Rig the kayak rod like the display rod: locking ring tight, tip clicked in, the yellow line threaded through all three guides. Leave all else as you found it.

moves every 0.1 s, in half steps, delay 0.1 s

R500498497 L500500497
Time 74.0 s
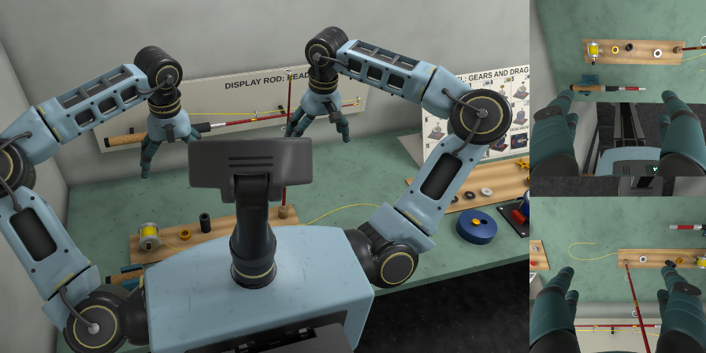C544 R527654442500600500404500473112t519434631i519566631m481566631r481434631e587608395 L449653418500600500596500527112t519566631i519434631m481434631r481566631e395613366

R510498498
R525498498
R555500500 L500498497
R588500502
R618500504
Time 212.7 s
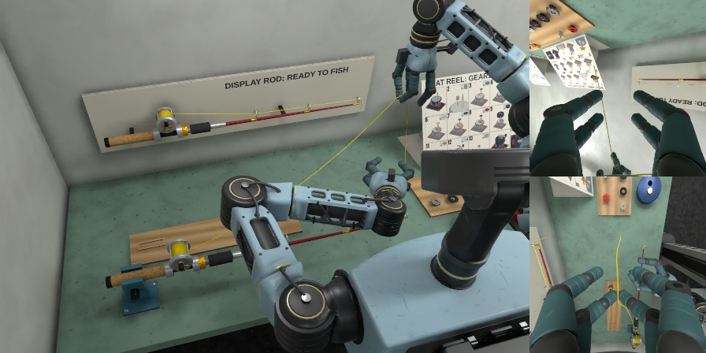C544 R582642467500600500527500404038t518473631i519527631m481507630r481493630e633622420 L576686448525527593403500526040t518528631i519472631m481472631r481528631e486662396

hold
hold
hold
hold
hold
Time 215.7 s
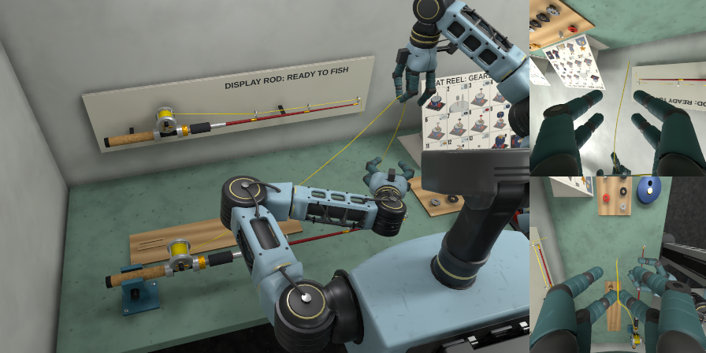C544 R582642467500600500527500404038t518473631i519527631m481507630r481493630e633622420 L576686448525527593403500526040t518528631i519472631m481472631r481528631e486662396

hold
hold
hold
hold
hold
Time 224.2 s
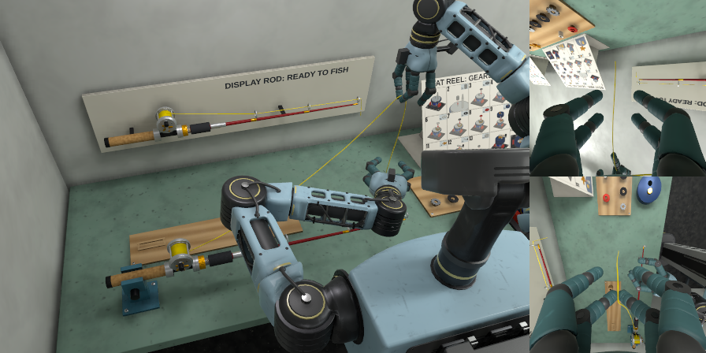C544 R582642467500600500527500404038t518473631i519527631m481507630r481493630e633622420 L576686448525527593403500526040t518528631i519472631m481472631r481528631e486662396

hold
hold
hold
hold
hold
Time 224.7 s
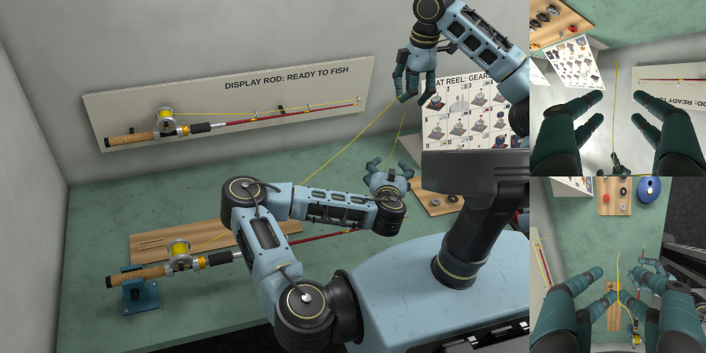C544 R582642467500600500527500404038t518473631i519527631m481507630r481493630e633622420 L576686448525527593403500526040t518528631i519472631m481472631r481528631e486662396

hold
hold
hold
hold
hold
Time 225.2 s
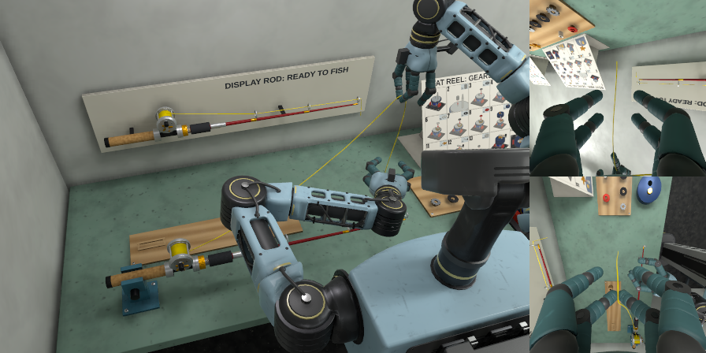C544 R582642467500600500527500404038t518473631i519527631m481507630r481493630e633622420 L576686448525527593403500526040t518528631i519472631m481472631r481528631e486662396

hold
hold
hold
hold
hold
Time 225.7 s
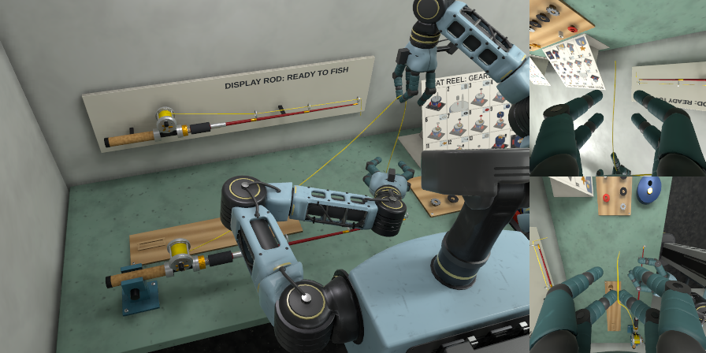C544 R582642467500600500527500404038t518473631i519527631m481507630r481493630e633622420 L576686448525527593403500526040t518528631i519472631m481472631r481528631e486662396

hold
hold
hold
hold
hold
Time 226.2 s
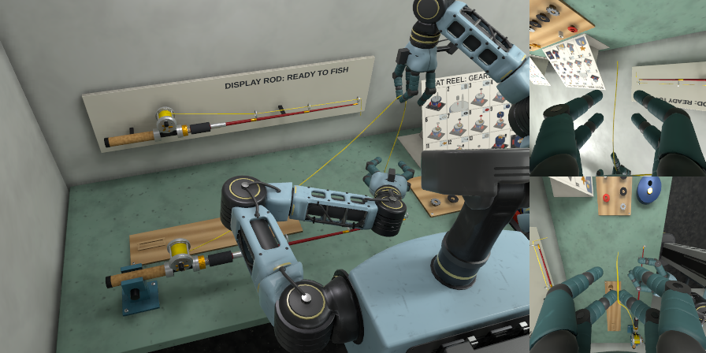C544 R582642467500600500527500404038t518473631i519527631m481507630r481493630e633622420 L576686448525527593403500526040t518528631i519472631m481472631r481528631e486662396

hold
hold
hold
hold
hold
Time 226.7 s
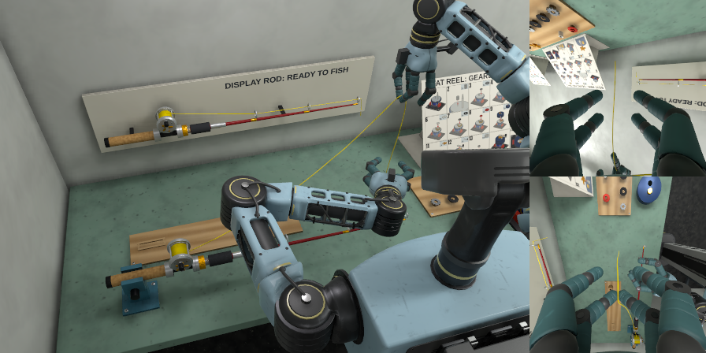C544 R582642467500600500527500404038t518473631i519527631m481507630r481493630e633622420 L576686448525527593403500526040t518528631i519472631m481472631r481528631e486662396

hold
hold
hold
hold
hold
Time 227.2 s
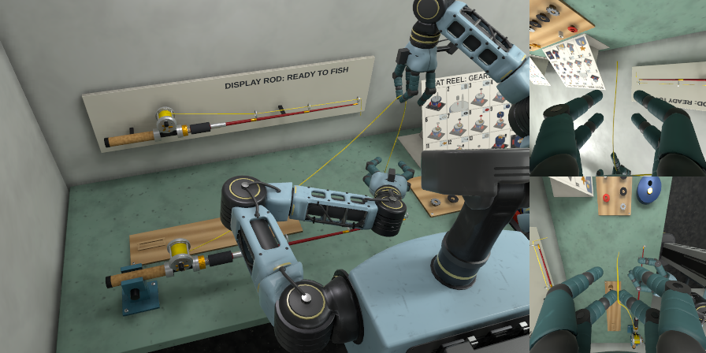C544 R582642467500600500527500404038t518473631i519527631m481507630r481493630e633622420 L576686448525527593403500526040t518528631i519472631m481472631r481528631e486662396

hold
hold
hold
hold
hold
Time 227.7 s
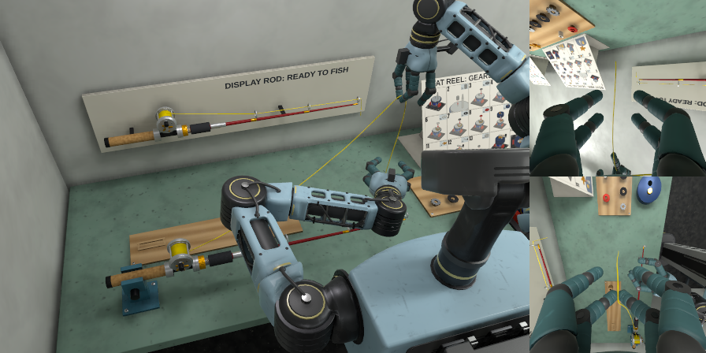C544 R582642467500600500527500404038t518473631i519527631m481507630r481493630e633622420 L576686448525527593403500526040t518528631i519472631m481472631r481528631e486662396

hold
hold
hold
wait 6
L502502507
L507506519
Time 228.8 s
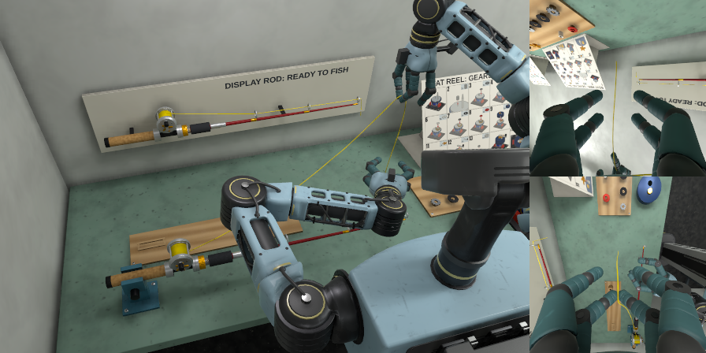C544 R582642467500600500527500404038t518473631i519527631m481507630r481493630e633622420 L576686448525527593403500526040t518528631i519472631m481472631r481528631e486663396

L515514537
L519518554
L522518564
L522514566
L519508561
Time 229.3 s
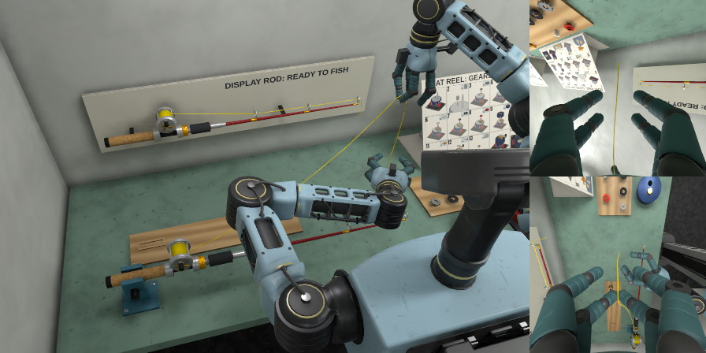C544 R582642467500600500527500404038t518473631i519527631m481507630r481493630e632622420 L579689458525527593403500526040t518528631i519472631m481472631r481528631e491665398

L515502553
L510500540
L508498528
L504498514
hold
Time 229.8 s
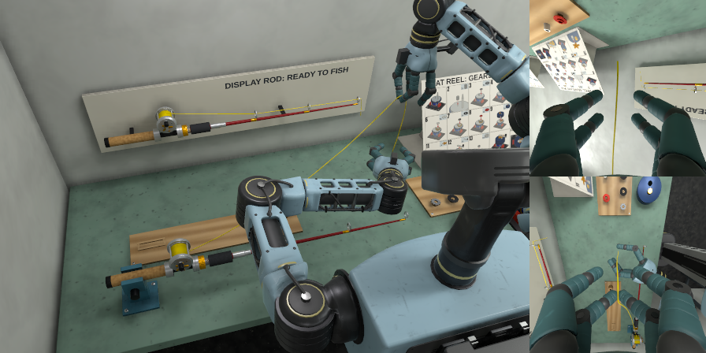C544 R582642467500600500527500404038t518473631i519527631m481507630r481493630e633622420 L582689468525527593403500526040t518528631i519472631m481472631r481528631e495665399

hold
hold
hold
hold
hold
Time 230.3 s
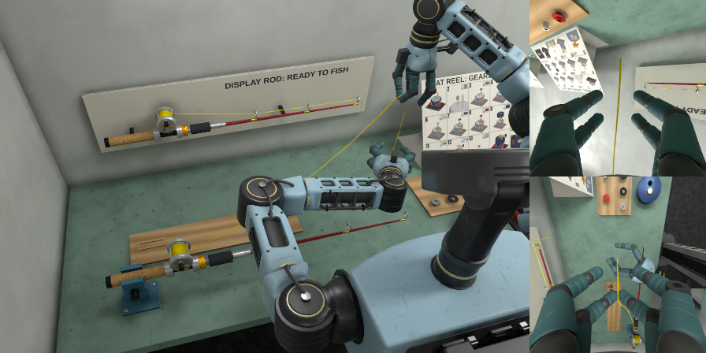C544 R582642467500600500527500404038t518473631i519527631m481507630r481493630e633622420 L582689468525527593403500526040t518528631i519472631m481472631r481528631e495665399

L497500497
hold
hold
hold
L500498497
Lt500492500i500508500m500509500r500492500
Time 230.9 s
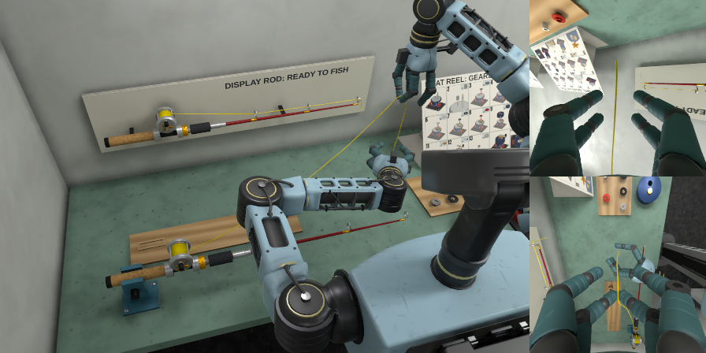C544 R582642467500600500527500404038t518473631i519527631m481507630r481493630e633622420 L582690468525527593403500526040t518528631i519472631m481472631r481528631e494665399

Lt500491500m500512500r500487500
Lm500512500r500487500
Lm500513499r500487499
Lt500499500m500513498r500486498
Lm500511498
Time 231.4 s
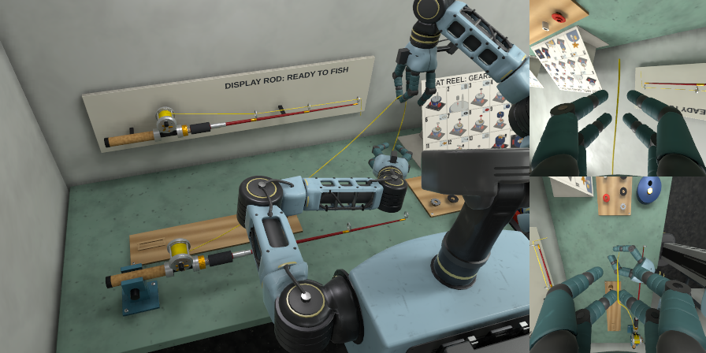C544 R582642467500600500527500404038t518473631i519527631m481507630r481493630e633622420 L582689468525527593403500526023t518519631i519480631m481488630r481512631e494665399

hold
Lr500497499
hold
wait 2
L497502492
L495504485e496496499
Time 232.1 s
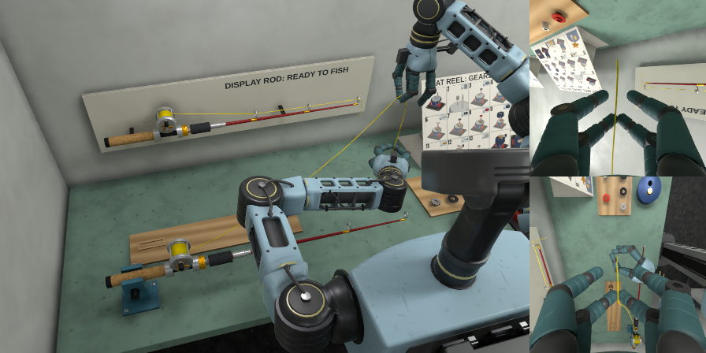C544 R582642467500600500527500404038t518473631i519527631m481507630r481493630e633622420 L582690468525527593403500526023t518519631i519480631m481493630r481507630e494665399

L493508475
L492510467
L492510467
L492508472
hold
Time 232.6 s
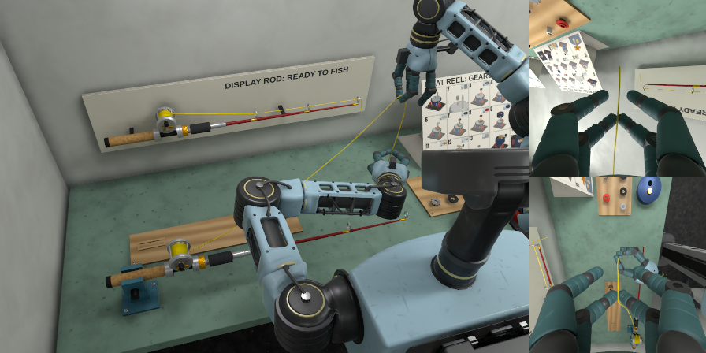C544 R582642467500600500527500404038t518473631i519527631m481507630r481493630e633622420 L581691463525526593403500526023t518519631i519480631m481493630r481507630e492666398

hold
hold
hold
hold
hold
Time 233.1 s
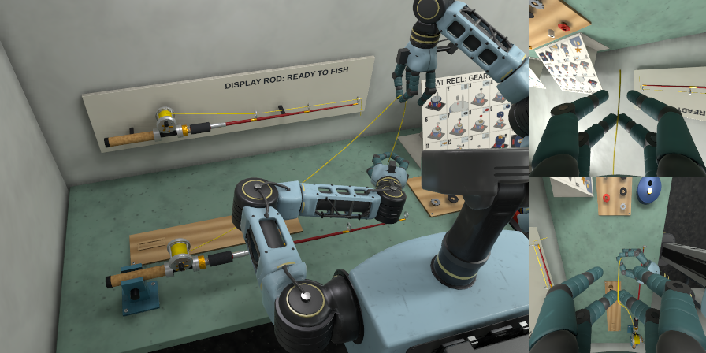C544 R582642467500600500527500404038t518473631i519527631m481507630r481493630e633622420 L580692462525527593403500526023t518519631i519480631m481493630r481507630e492666398

hold
hold
hold
hold
hold
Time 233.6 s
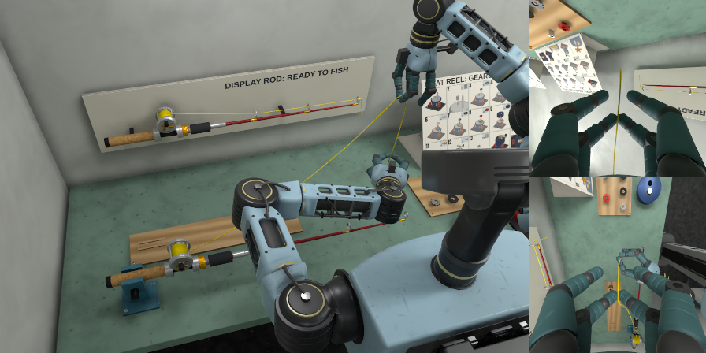C544 R582642467500600500527500404038t518473631i519527631m481507630r481493630e633622420 L580692462525527593403500526023t518519631i519480631m481493630r481507630e492666398

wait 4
Lt500494500i500506500
Lt500482497i500516496
Li500516496
Li500515495
hold
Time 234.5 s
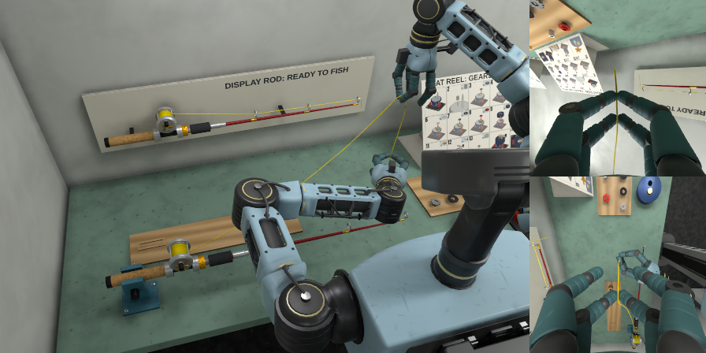C544 R582642467500600500527500404038t518473631i519527631m481507630r481493630e633622420 L580692462525527593403500526000t518505629i519492629m481493630r481507630e492666398

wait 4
Lm500487501r500512501
hold
Lm500487501r500512501
Lm500487501r500513501
Lr500510500
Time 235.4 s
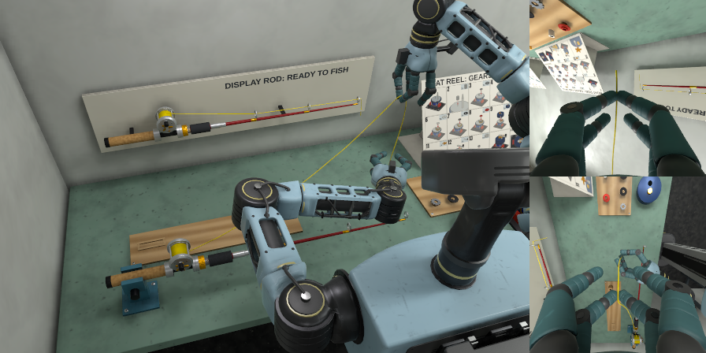C544 R582642467500600500527500404038t518473631i519527631m481507630r481493630e633622420 L580692462525527593403500526000t518505630i519492629m481479631r481519631e492666398

Lr500508500
hold
hold
hold
Rt500501500i500498500m500519501r500481501
hold
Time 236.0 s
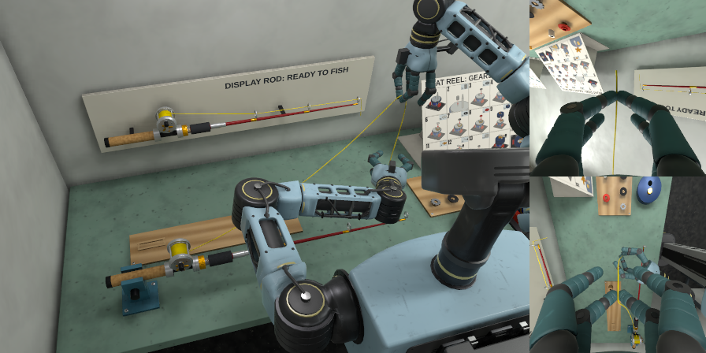C544 R582642467500600500527500404038t518473631i519527631m481509630r481491630e633622420 L580692462525527593403500526000t518505630i519492629m481473631r481527631e492666398

Rm500517501
hold
hold
hold
hold
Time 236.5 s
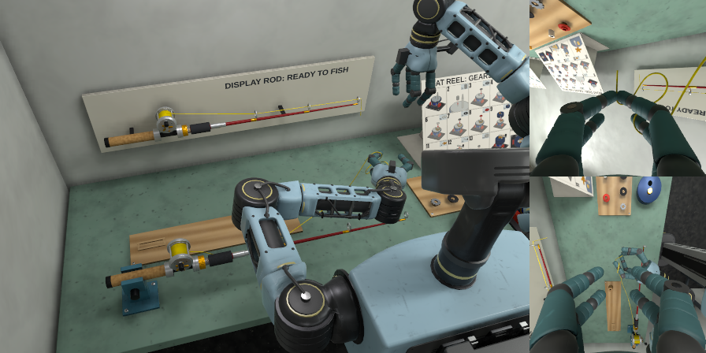C544 R582642467500600500527500404035t518474631i519526631m481525631r481475631e633622420 L580692462525527593403500526000t518505630i519492629m481473631r481527631e492666398

hold
L497498495498498499500
L491500492495496496500
L482500487489490491500
L470500482485484484500
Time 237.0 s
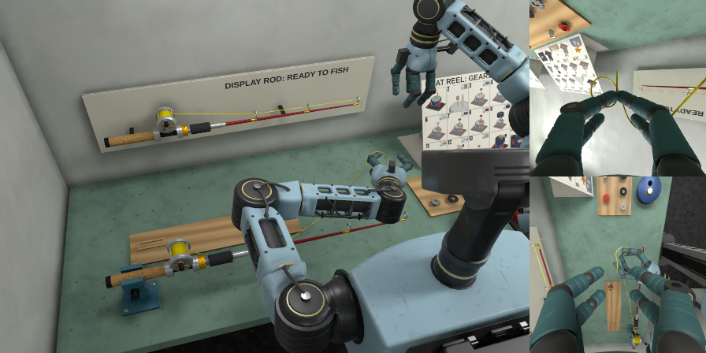C544 R583642467500600500527500404035t518474631i519526631m481525631r481474631e633622420 L579692461524528593403503524000t518505630i519492629m481473631r481527631e491666398

L462498477479478479500
L456500475474474475500
L453500472472472471500
L451500474472472471500
L451500474471472472500e475506489
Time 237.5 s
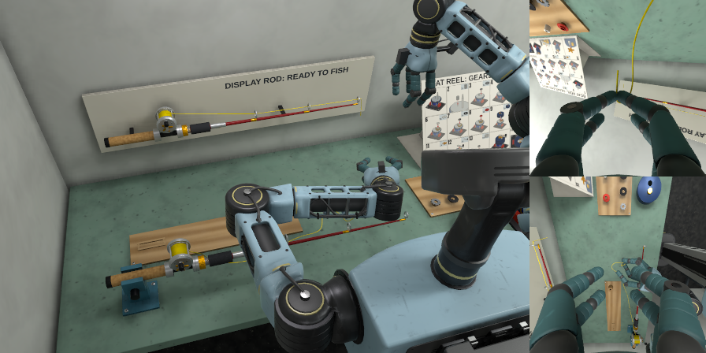C544 R582642467500600500527500404035t518474631i519526631m481525631r481474631e633622420 L570692457514541590403523505000t518505630i519492629m481473631r481527631e487669396

L451500474471472472500e478508489
R498506496 L450500472471470472500e476510488
R497520495499500504500 L450500472471470472500e475514486
R494546492498500509500 L450500472471470472500
R491576492497500516500 L451500474471472472500
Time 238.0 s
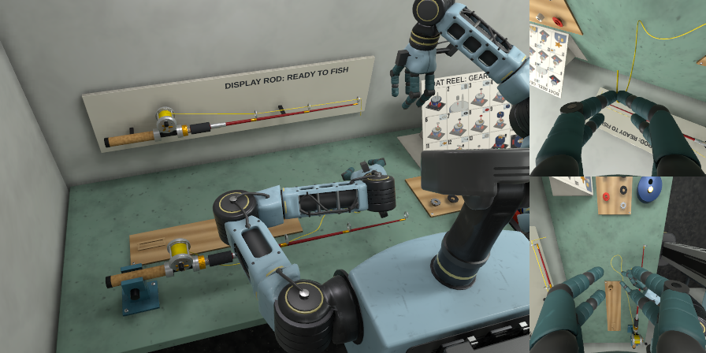C544 R582645466498600499527500404035t518474631i519526631m481526631r481474631e635623421 L560693451506557582411540479000t518505630i519492629m481473631r481527631e482671393

R488602490496500520500 L451500474471472472500
R485618487495502524500e569560518 L451500474472470471500
R476622479493502526500e562558514 L451500474472470471500
R462616467493502523500e550554509 L451500474471470472500
R446602453493500520500e529546509 L450500472471472472500
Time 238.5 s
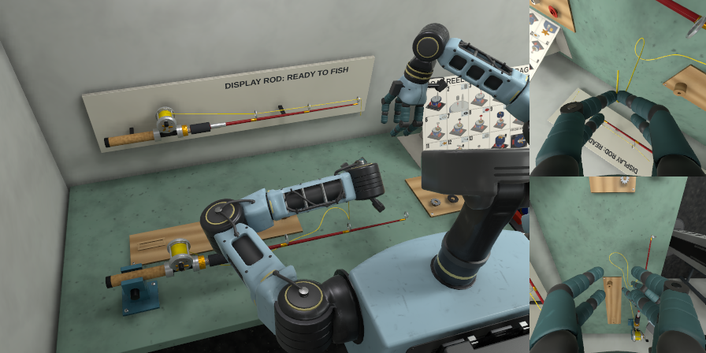C544 R578668464483598496526500403035t518474631i519526631m481526631r481474631e648634424 L550694446504571570427550453000t518505630i519492629m481473631r481527631e476674389

R429588438494500519500e512536510 L449500474471472472500
R417576428496500517500e494528513 L444502473471472472500
R412570421495500515500e485524514 L442506469471472472500
R409568419495500515500e476522516 L438510465471472472500
R409568419495500515500e467522517 L432514460471470472500
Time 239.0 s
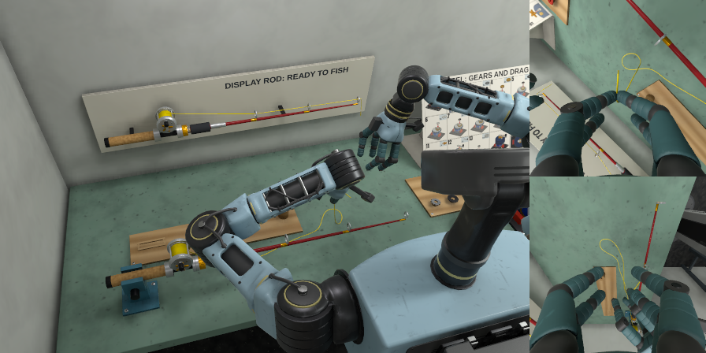C544 R562684450472596493526500403035t518474631i519526631m481526631r481474631e648640427 L539695440508583555449551430000t518505630i519492629m481473631r481527631e469678383

R409568419495500515500e462522517 L429516457471470472500
R409568419495500515500e456522517 L425518456470472471500
R409568419497500513500 L426518454470472471500
R411568420497500513500 L426520454471472472500
R414566425497498513500 L426520454471470472500
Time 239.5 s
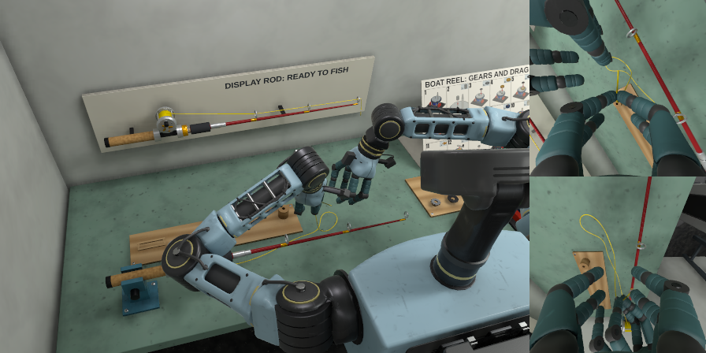C544 R543698434464593490526500403035t518474631i519526631m481526631r481474631e638644430 L524699431516591539475542413000t518505630i519492629m481473631r481527631e459681369

R420564433498498511500e437520512 L426520454471472472500
R426558441e434520509 L426520454471472472500
R434556451e432514505 L425520456471472472500
R442552457 L425520456471472472500
R448548463 L425520456471472472500
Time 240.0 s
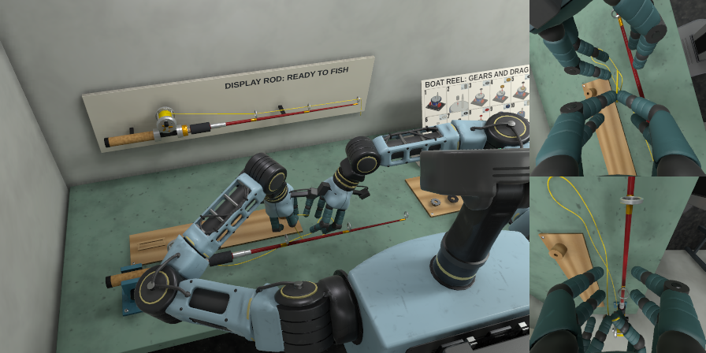C544 R528711423460591489526500404035t518474631i519526631m481526631r481474631e625648432 L508703422529593525501526403000t518505630i519492629m481473631r481527631e450680351

R455540469 L427520456471472472500
R467530477 L429520454471472472500
R479520484 L435526459474474475500
L446532464479478479500
L460542473483486486500
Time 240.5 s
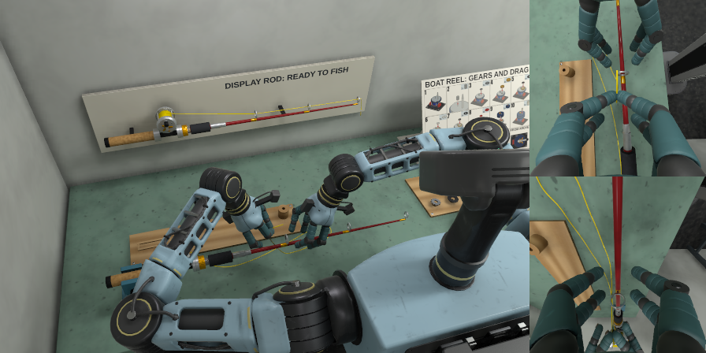C544 R520717418460591489526500404035t518474631i519526631m481526631r481474631e617651431 L494708413543589514522505403000t518505630i519492629m481473631r481527631e446673334

L475550481491492492500
L488550487
L495542490
L498526493
L500512497
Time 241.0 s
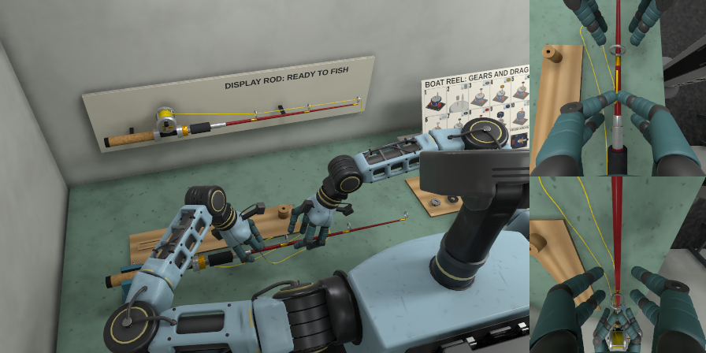C544 R520717418460591489526500404035t518474631i519526631m481526631r481474631e617651431 L491717410546588512526500403000t518505630i519492629m481473631r481527631e446671330

hold
hold
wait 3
R504500498 L504498498
R506500500 L507498498
hold
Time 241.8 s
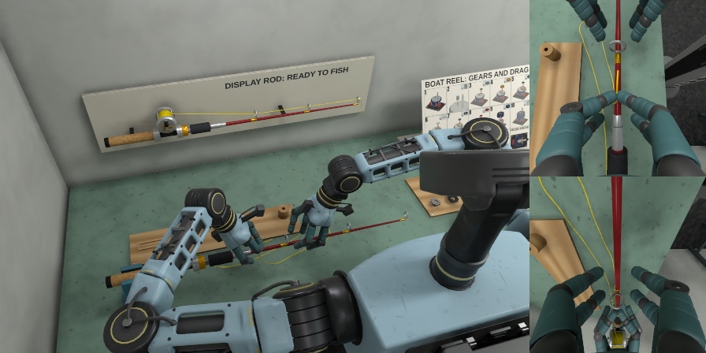C544 R520717418460591489526500404035t518474631i519526631m481526631r481474631e617651431 L491718410545588512526500403000t518505630i519492629m481473631r481527631e446672330

hold
hold
hold
R501498498 L510500501499500504500
L517502504496500510500
R500496497 L530504508496500517500
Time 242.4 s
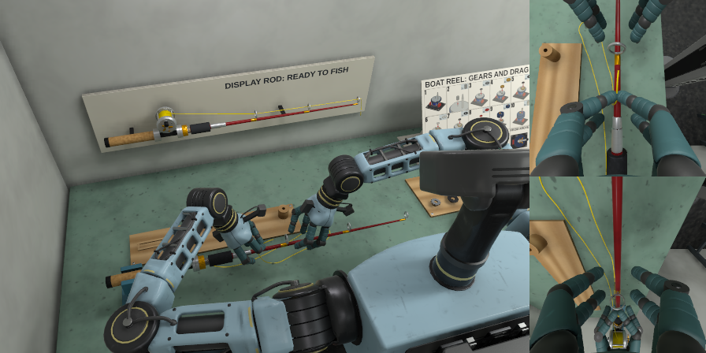C544 R521717418460591489526500404035t518474631i519526631m481526631r481474631e618651431 L492718410544589512526500403000t518505630i519492629m481473631r481527631e446673331

R498496496 L539504513496500520500
R497494497 L545502512497500516500
R495494496 L545500512499500507500
R495494496 L543500508502500494500
R495494496 L540502506505500485500e503506508
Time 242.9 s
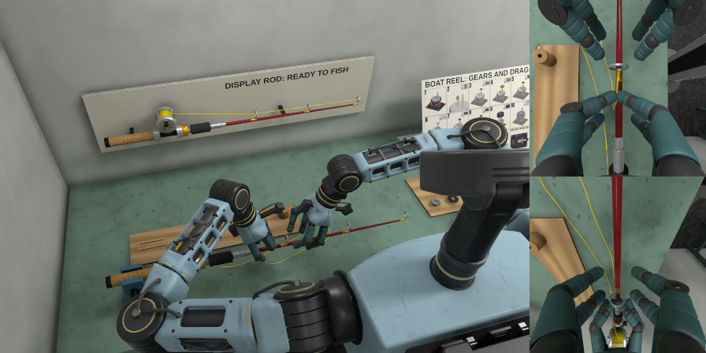C544 R520716418460591489526500404035t518474631i519526631m481526631r481474631e616651431 L500719413536593510526500403000t518505630i519492629m481473631r481527631e448680339

R497494497499502502500 L533502505504500483500
L524500503503498484500
L516500500502498489500
L508500499502500494500
hold
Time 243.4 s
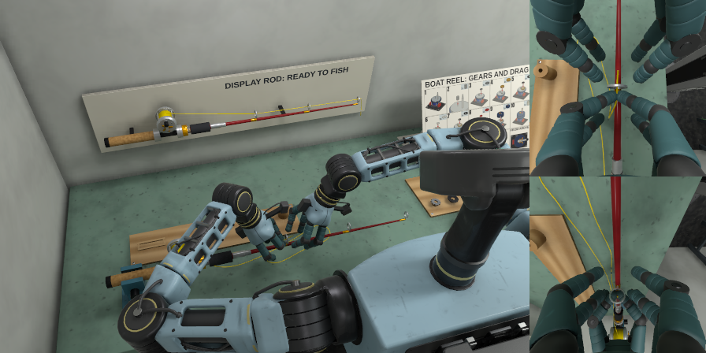C544 R519716418459591489526500403035t518474631i519526631m481526631r481474631e616651431 L504719414545589512526500404000t518505630i519492629m481473631r481527631e448680338

hold
hold
Rm500493500r500507500
Rm500483497r500516497
Rr500516497
Rm500483496r500516496
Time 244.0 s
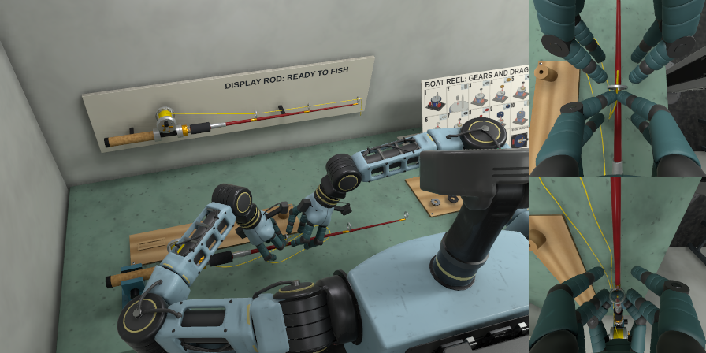C544 R519716418459591489526500403035t518474631i519526631m481514630r481485629e616651431 L504719414545588512526500403000t518505630i519492629m481473631r481527631e448680338

Rm500486496r500515496
hold
hold
Rm500493497
hold
hold
R504500498
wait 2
R504498498
hold
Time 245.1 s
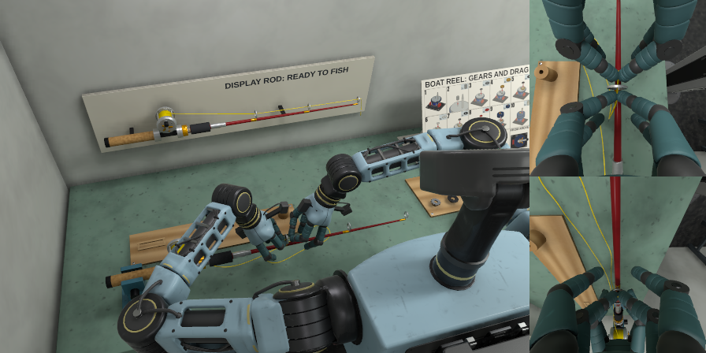C544 R519716418459591489526500403035t518474631i519526631m481507629r481494628e616651431 L504719414545588512526500403000t518505630i519492629m481473631r481527631e448680338

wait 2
Lt500519501i500485502
Lt500522501
Li500485502
Li500488501
hold
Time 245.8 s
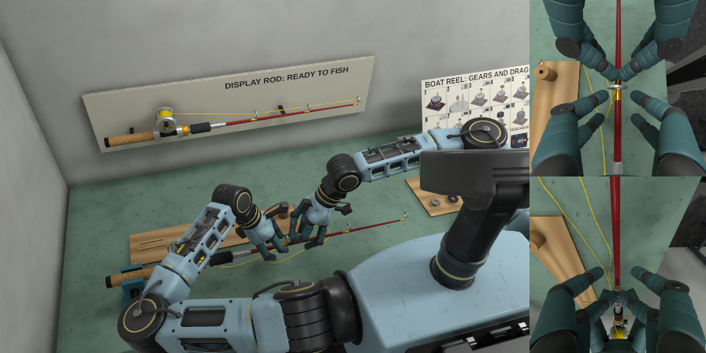C544 R519716418459591489526500403035t518474631i519526631m481507629r481494628e616651431 L504719414545588512526500403032t518526631i519478631m481473631r481527631e448680338

hold
hold
hold
hold
hold
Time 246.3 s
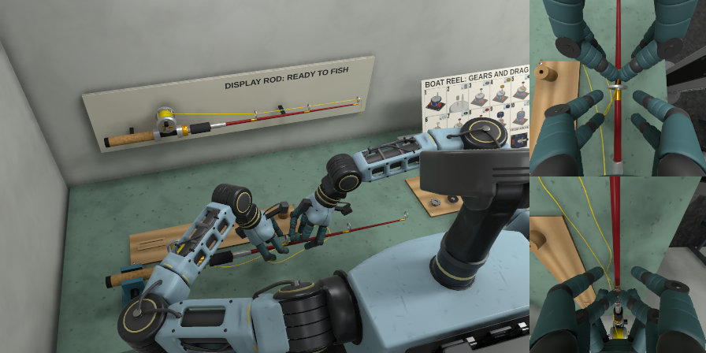C544 R519716418459591489526500403035t518474631i519526631m481507629r481494628e616651431 L504719414545588512526500403038t518527631i519473631m481473631r481527631e448680338

hold
R507500501 L506498500
R511500502 L510496501
R520500504 L519496503
R527498505 L526494504
R532498506 L529494506
R530498508 L527494505
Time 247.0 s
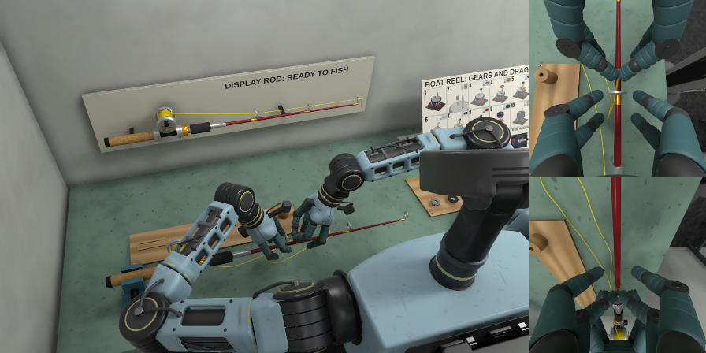C544 R522716419459591489526500403035t518474631i519526631m481507629r481494628e620651432 L507719415545588512526500403038t518527631i519473631m481473631r481527631e448681341

R526500507 L524496505
R520500504 L519496503
hold
hold
hold
